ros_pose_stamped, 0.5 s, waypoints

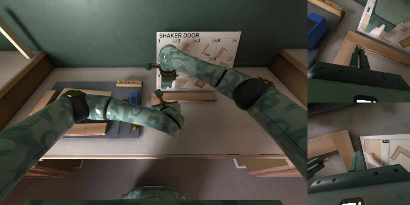R 626 -57 823, 21 1 -98, 98 0 21, 0. L 517 -47 820, 80 3 -60, 13 -98 12, 6. Base. Head 0 53. Camera 181 0 1270, 60 0 -80, 0 -100 0
right_pose: {position: {x: 0.6263, y: -0.0571, z: 0.8235}, orientation: {x: 0.702, y: 0.704, z: 0.077, w: 0.070}}
right_gripper: {position: 0.0000}
left_pose: {position: {x: 0.5166, y: -0.0465, z: 0.8195}, orientation: {x: 0.890, y: 0.083, z: 0.447, w: 0.024}}
left_gripper: {position: 0.0063}
base: {forward: 0.0000, left: 0.0000, turn_left: 0.000}
head: {pan: 0.000, tilt: 0.922}

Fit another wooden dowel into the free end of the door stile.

right_pose: {position: {x: 0.6263, y: -0.0570, z: 0.8234}, orientation: {x: 0.702, y: 0.704, z: 0.077, w: 0.070}}
right_gripper: {position: 0.0001}
left_pose: {position: {x: 0.5211, y: -0.0600, z: 0.8115}, orientation: {x: 0.886, y: 0.001, z: 0.464, w: -0.002}}
left_gripper: {position: 0.0000}
base: {forward: 0.0000, left: -0.0001, turn_left: 0.000}
